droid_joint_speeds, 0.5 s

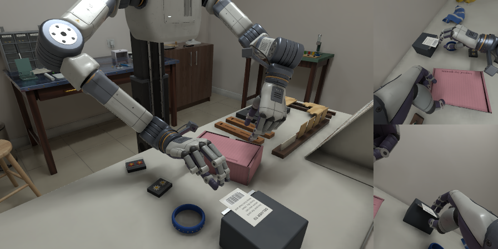R joints 50 53 -99 84 -58 -60 143, 637 -342 887, 80 -4 -60, 59 -5 80, 22, tips 15 28 125, 24 66 125, 6 65 126, -10 40 66, -21 39 59. L joints 57 -5 -57 52 59 -70 8, 576 -137 918, -42 -8 -91, -69 67 26, 31, tips 15 -15 124, 15 -79 125, 6 -43 74, -10 -40 66, -21 -40 59. Torso joints 785. Camera 896 -671 1224, -66 61 -44, 68 74 0

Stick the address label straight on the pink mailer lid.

[-0.01, -0.01, 0.00, -0.03, -0.04, -0.01, 0.02, 0.76, 0.000, 0.000, 0.000, 0.000, 0.000, 0.000, 0.000, 0.000, 0.000, 0.000, 0.000, 0.000, 0.000, 0.000, 0.000, 0.00, -0.01, 0.00, -0.01, 0.00, 0.00, 0.00, 0.69, 0.000, 0.000, 0.000, 0.000, 0.000, 0.000, 0.000, 0.000, 0.000, 0.000, 0.000, 0.000, 0.000, 0.000, 0.000, 0.000]
